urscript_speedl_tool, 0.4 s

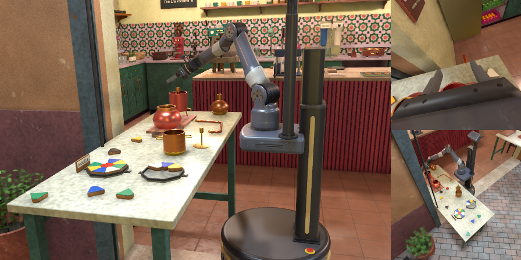R -163 298 2250, -83 53 17, 22 3 98, 70. Base. Camera 1337, -1 26 96, 100 3 0

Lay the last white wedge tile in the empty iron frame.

speedl(in_tool([-0.109, 0.184, 0.106, 0.17, -0.14, -0.14]), a=5)
rq_move(93)
set_base([0.000, 0.000, 0.000])
